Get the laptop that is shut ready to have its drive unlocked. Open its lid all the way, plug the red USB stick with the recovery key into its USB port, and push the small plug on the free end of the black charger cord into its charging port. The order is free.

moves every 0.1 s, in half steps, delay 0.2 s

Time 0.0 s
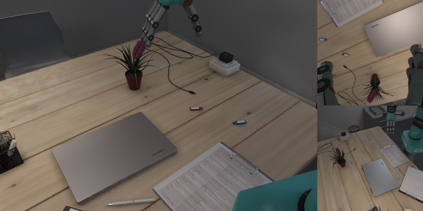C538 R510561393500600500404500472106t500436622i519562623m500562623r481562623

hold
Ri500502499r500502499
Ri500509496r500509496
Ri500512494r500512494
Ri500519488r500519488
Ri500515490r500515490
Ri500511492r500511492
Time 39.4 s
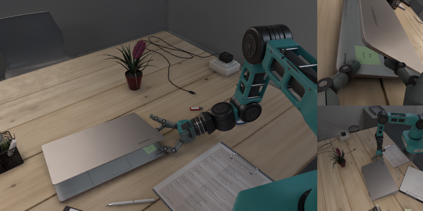C538 R504659402408535486466442574036t500477620i519585609m500528623r481585609

R498504501523496504500t500469499m500518499
R498506501t500469498m500518499
Rt500468498m500518499
Rt500467497m500518499
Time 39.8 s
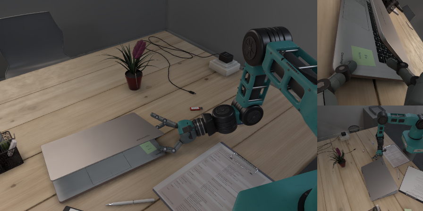C538 R503658403406532489470434568044t500472620i519585609m500531623r481585609

R500510500t500466497m500519499
Rt500465496
Rt500464496m500520499
Rt500464496
Rt500463495m500521499
hold
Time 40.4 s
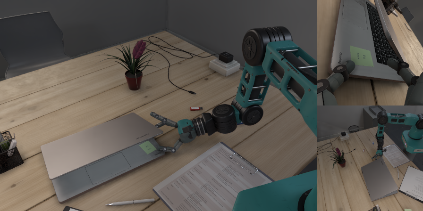C538 R503657403406531489470432567047t500470621i519585610m500532623r481585610

Rt500463495m500521499
Rm500521499
Rt500462494m500521498
Rm500519498
Rt500490501i500499500m500489498r500499500
Rt500507500i500497502m500471492r500497502
Rt500520495i500495504m500461485r500495504
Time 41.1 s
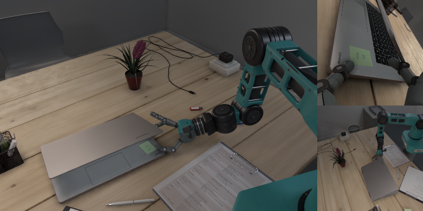C538 R503657403406531489470432567048t500469621i519584610m500533623r481584610

Rt500493501i500502498m500509501r500502498
Rt500485502m500525506
Rt500484502m500527507
Rt500483502
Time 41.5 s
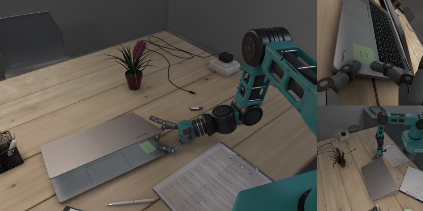C538 R503659403406533489468431565029t500477620i519580614m500521622r481580614

Rt500482501i500504497r500504497
R501506497t500480501m500502500
Rt500478501
Rt500477501i500503497r500503497
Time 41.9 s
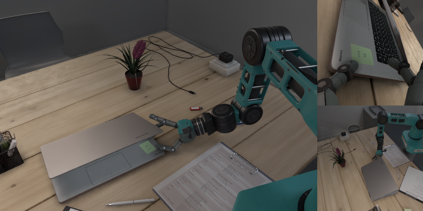C538 R503658403406533489468431565044t500474620i519582612m500533623r481582612

Rt500475500i500503497r500503497
Rt500474499i500503497r500503497
Rt500473499
Rt500472499
Rt500471498
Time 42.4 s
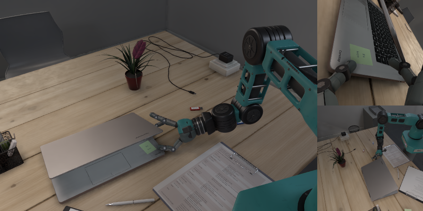C538 R503657404406532489469431565047t500471621i519583611m500533623r481583611

Rt500470498
Rt500469497m500502500
R502514493499500498500t500494501m500497500
R505512490497500497500t500501501m500494500
R506510489496500495500t500503501m500490500
R505506492494500496500t500503501m500495500
R505502492494500496500m500495500
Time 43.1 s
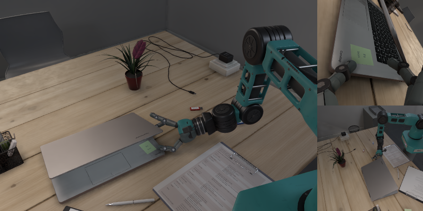C538 R504658403406533489468432566039t500475621i519583611m500529623r481583611

R505498492494500496500t500508498i500502498m500486496r500502498
R502498493494500496500t500518494i500499500m500472489r500499500
R495498493t500498501i500502498m500501501r500502498
R490498491497500499500i500502498r500502498
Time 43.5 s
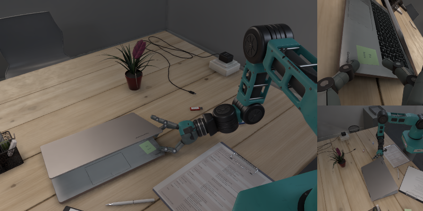C538 R505658401407536487466437569022t500480621i519583611m500517621r481583611

R488500492t500490503i500505495r500505495
R489500494t500495501
hold
Rm500501500
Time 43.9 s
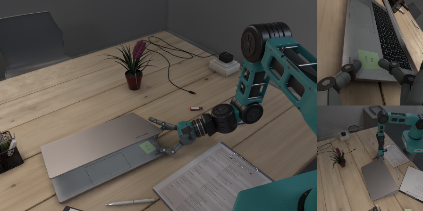C538 R502658399408536487465438570029t500477622i519582612m500521623r481582612

hold
hold
R499502503503498507500t500497500m500502500
R498504505505496513500t500494500m500506500
R497504508507498512500t500491500m500509500
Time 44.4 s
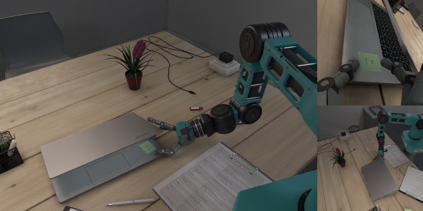C538 R502658399408536487466437570030t500477622i519582612m500522623r481582612

R497504508505498509500t500487500m500511500
R497508508502498506500t500481500m500512500
R497510508501498504500t500476499m500513500
R497510510501498502500t500470498m500519499
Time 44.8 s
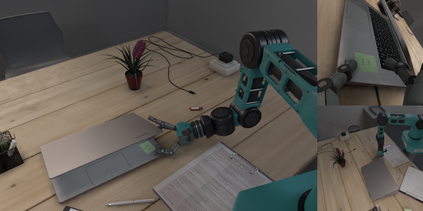C538 R502658400405528485469433567042t500473622i519582612m500530624r481582612

R495510510499498503500t500464496m500527498
R495510510498496501500t500457492m500535496
R495510510t500453490m500541493
R495510508503496497500t500455488m500542489
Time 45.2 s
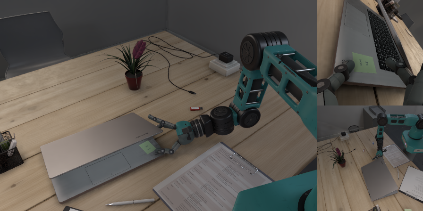C538 R501657401405526483470435570048t500468622i519582612m500532625r481582612

R494510507m500540486
R493510505508498499500t500458486m500537484
R495510504511498500500t500459486m500534484
R497508503511498500500m500530484
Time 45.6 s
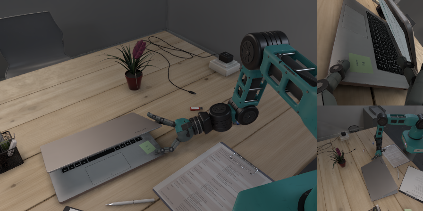C538 R500656403405526481468436570078t500460622i519582612m500553625r481582612

R497508503513498501500r500502498
R498508505513498501500m500527485
R500508504513498501500i500499500r500504496
R500506504513498501500i500499500m500525486
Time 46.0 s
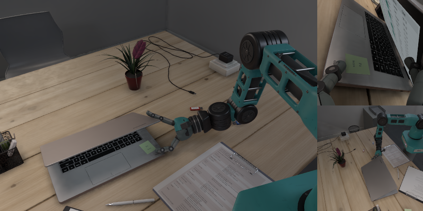C538 R500655403405525481469434569087t500456621i519583612m500557623r481582612

R500504504515498501500t500467489i500501499
R498504505t500468489i500502498
R498504505515496501500t500470490m500525487
R498502505515496501500i500502498
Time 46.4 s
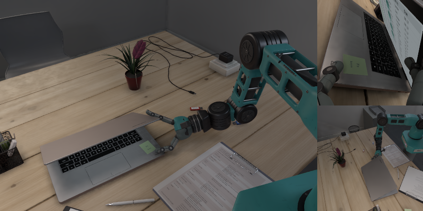C538 R500655404405525482470433568090t500452621i519582612m500557623r481582612

R498502505t500472490i500503497
hold
Rt500474491i500503497m500525488
Rt500475491i500503496m500524488
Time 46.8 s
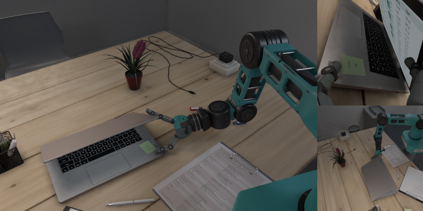C538 R499654404405524481470432567093t500449621i519583611m500557623r481582612

Rt500476492i500503496
Rt500477492i500503496
Rt500478493i500503496m500523489
Ri500503495
R500504504t500479494i500503495r500502498
R507506506t500480494i500503495
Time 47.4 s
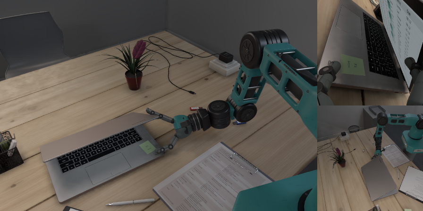C538 R499654404405524481469432567093t500449621i519584611m500557623r481582612

R516506507t500481495i500503495
R523506508i500505494m500522490r500502498
R525506510i500503497m500521490
R524506508i500502498
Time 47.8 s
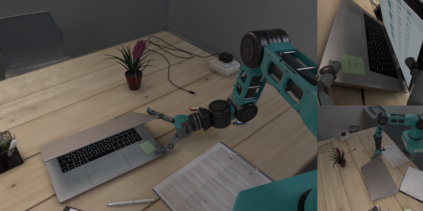C538 R502654405405525481469431565094t500449622i519584610m500558622r481581613

R526506507m500519491r500504497
R525508503m500516492
R523510499i500502498m500496502
R523510498m500484507r500503497
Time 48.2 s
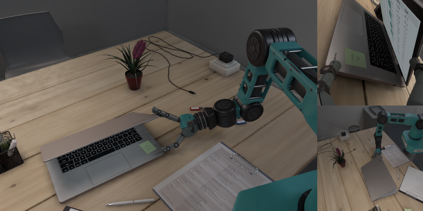C538 R506653406405525481469430565106t500447622i519584611m500573616r481581613

R522506496t500486496i500502498m500482508r500503497
R520502496t500503502i500502498r500503497
R518502497t500505502
R513502499t500505502i500502498
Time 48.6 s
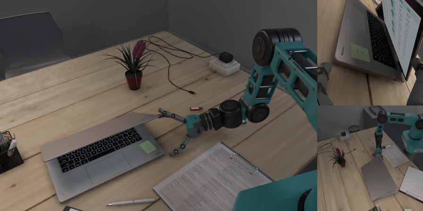C538 R511654405405525482469429563106t500436620i519583611m500559623r481583611

R504500500502500499500t500505502i500502498
Ri500502498m500499500
Ri500504496
R500496500t500501500
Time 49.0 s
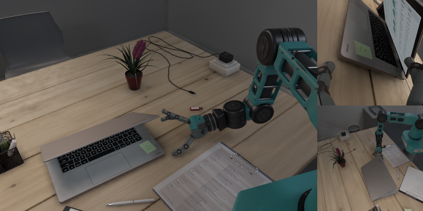C538 R512655405405526482469429563100t500442622i519582612m500556623r481583611

R498486505503498503500t500504500m500496500
R495474508508498503500t500507500m500493500
R493466509510498503500t500510500m500490500
R493462509508496503500t500510500m500489500
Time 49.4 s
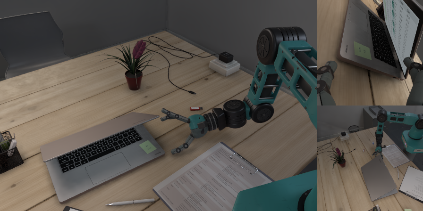C538 R512653405405525482469427561094t500444622i519582612m500554624r481583611

R494462511508496505500m500489500
R494462511510496505500t500506500m500489500
R493462509510496505500t500506500m500489500
R493462509508498503500t500507500m500489500
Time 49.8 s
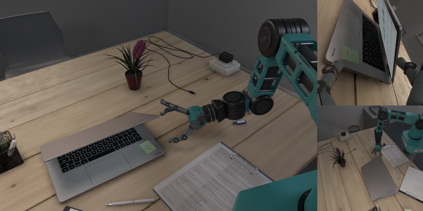C538 R510643408405523481470421554070t500454622i519582612m500539623r481583611

R488466509508498503500t500508500m500488500
R483472507508496503500t500508500m500495500
R477484502505498502500t500508499m500495499
R473496498503500501500t500508499m500496499
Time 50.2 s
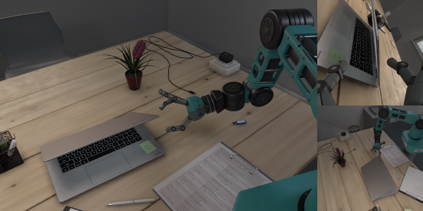C538 R508637410405522480471418549052t500461622i519582612m500528624r481584611

R473502496t500508500m500497500
R474504495t500505500
R474506495t500505500
R474508495t500505500
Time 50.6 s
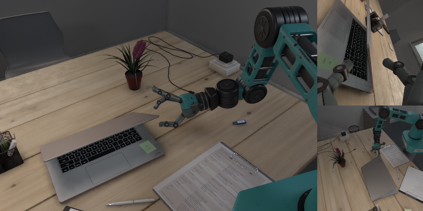C538 R503636409404522480471417547040t500469622i519582612m500524623r481584611

R477506496t500504499m500493498r500502498
R479504495t500501500m500499500
R486504497t500502500m500501500
Rr500502498
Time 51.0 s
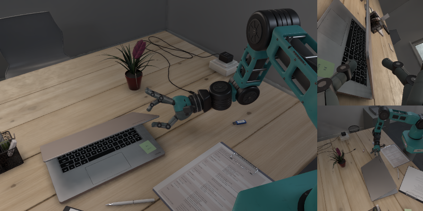C538 R497637408404522480471417547033t500473622i519582612m500521623r481583611

R500500500
Rr500502498
Rt500501500m500499500r500504497
Rt500505500m500495500
hold
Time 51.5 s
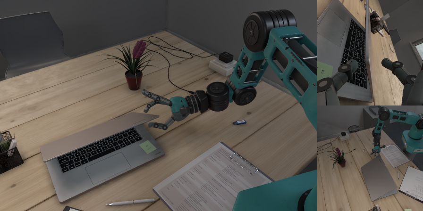C538 R496637408404522480471417547033t500475622i519582612m500523623r481582612

Rt500505500m500496500
Rt500505500m500496500
Rt500505500m500496500
Rt500505500m500496500
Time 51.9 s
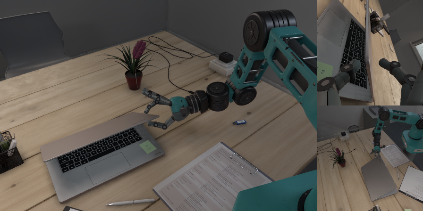C538 R496637408404522480471417547024t500480622i519582612m500519623r481586609

Rt500505500m500496500
Rt500505500m500496500
Rt500505500m500496500
Rt500505500m500495500
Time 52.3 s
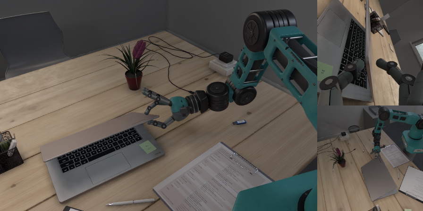C538 R496637408404522480471417547013t500486622i519582612m500513623r481586609

Rt500505500m500495500
Rt500505500m500495500
Rt500501500m500495500
Rt500499500m500495500
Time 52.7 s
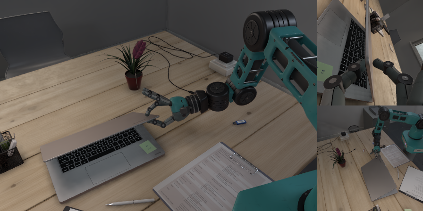C538 R496637408404522480471417547004t500490622i519582612m500509623r481586609

Rt500506498m500492497
Rt500518491i500501499m500477486r500497503
Rt500527483i500499501m500466472r500495504
Rt500528481i500496503m500463468r500495504
Rt500528481i500496503m500463468r500495504
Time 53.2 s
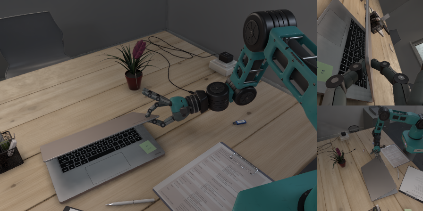C538 R496637408404522480471417547000t500492621i519581613m500505623r481584611

Ri500496503r500495504
Ri500495503r500495504
Rr500494504
hold
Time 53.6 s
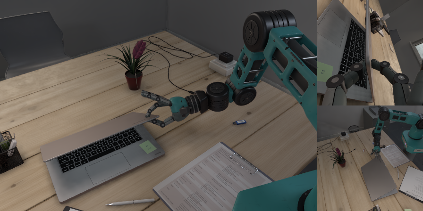C538 R496637408404522480471417547000t500492621i519575617m500505622r481577616

Ri500496502
Ri500495503r500497502
Ri500495503r500496502
hold
R503498501
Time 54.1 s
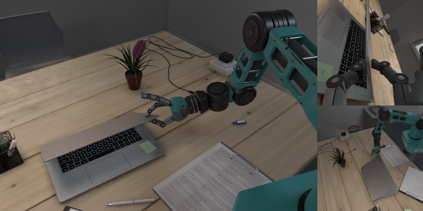C538 R496637408404522480471417547000t500492621i519570620m500505622r481573619

R511498502r500497501
R520500503
R526500505r500497501
R527498504
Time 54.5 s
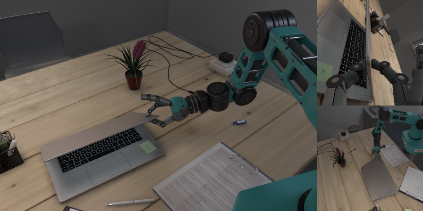C538 R498637408404522480471417547000t500492621i519568621m500505622r481568621

R529498502
R528500500
R530500499
R529498497
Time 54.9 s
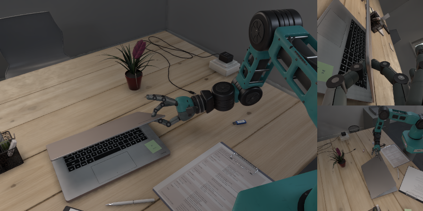C538 R502637408404522480471417547000t500493621i519568621m500505622r481566621

R528498495
R528500494
R526500494
R524498495
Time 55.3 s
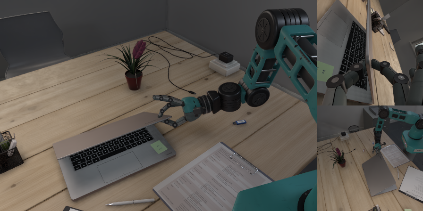C538 R507637407404522480471417547000t500493621i519568621m500505622r481566621

R518500497
hold
hold
Rt500521487m500469478r500499500
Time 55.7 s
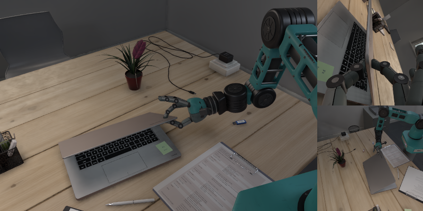C538 R510637407404522480471417547000t500493621i519568621m500505622r481566621

Rt500508496m500488494r500499500
Rt500499500m500500501r500501500
Rm500500499r500501500
Rm500500499
Rt500500499m500500499
Rt500497499m500502499
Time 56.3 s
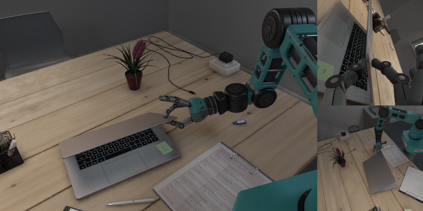C538 R511637406404522480471417547003t500490622i519568621m500508623r481566621

Rt500493500i500506497m500507500r500506497
Rt500489500i500510494m500511499r500513493
Rt500488500i500509494m500512500r500514492
Rt500487500i500510492m500512500r500511492
Rt500487501i500509493m500512501r500507494
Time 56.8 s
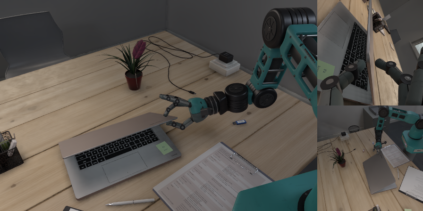C538 R511637406404522480471417547020t500482621i519576617m500517622r481577616

Rt500487500i500510492m500512500r500503497
Rt500487500i500507494m500512500r500503498
Ri500503497m500509500
Ri500503497r500503497
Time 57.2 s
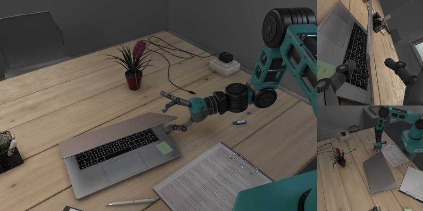C538 R511637406404522480471417547051t500466622i519584611m500533623r481581613

Rr500504496
Ri500503497
Ri500503497
hold
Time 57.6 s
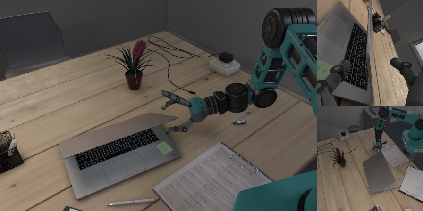C538 R511637406404522480471417547059t500463622i519583611m500536623r481585610

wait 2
R503498501
R511496502
R523494504
R531494507
R533494509
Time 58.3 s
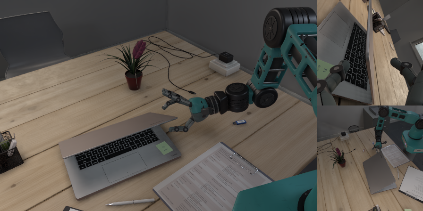C538 R514637407404522480471417547059t500462622i519583611m500536623r481586608

R531494509507498502500
R527496509518496502500
R521502511529494504500
R513506512536492505500
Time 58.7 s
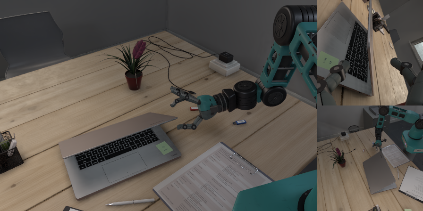C538 R520635409405522480471414541059t500462622i519583611m500536623r481586608

R509508512541490506500
R506508510541490506500
R504508509541492506500
R504510509541492506500
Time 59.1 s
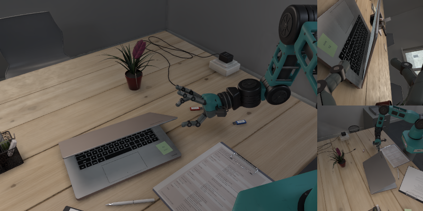C538 R523637411405524480473405516059t500462622i519583611m500536623r481586608

R504510509543490505500
R504510511543490505500
R504508511541492506500
R504508509541492506500
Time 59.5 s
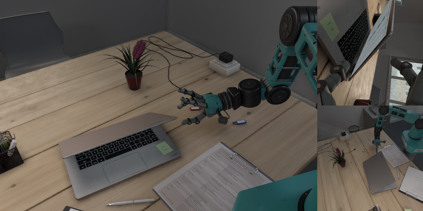C538 R524639414405526482478405480059t500462622i519583611m500536623r481586608

R504510509541492506500
R504510511541490506500
R504508511543490505500
R504508509541492506500
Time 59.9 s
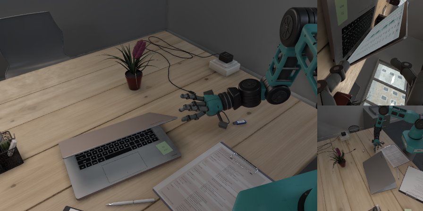C538 R525641416405527484484415450059t500462622i519583611m500536623r481586608

R503508507534494504500
R502506506525494503500
R501502504513498501500
R501500502504500500500
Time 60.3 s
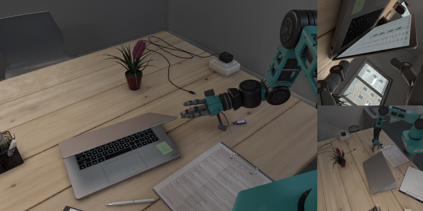C538 R525643418405528485490429430059t500462622i519583611m500536623r481586608

R500500500
hold
Rt500499500i500502498m500501500
Rt500490501i500503497m500510501r500501499
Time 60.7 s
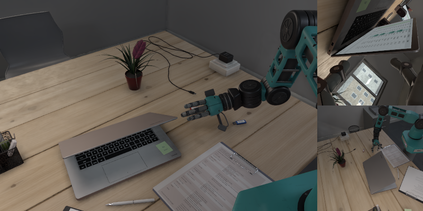C538 R525643418405528486491432427059t500462622i519583612m500536623r481586608

Rt500471497i500507494m500530497r500504497
Rt500456487i500510491m500542489r500506494
Rt500456479i500510490m500545478r500506494
Rt500469480
Rt500481484i500504496m500516486r500503497
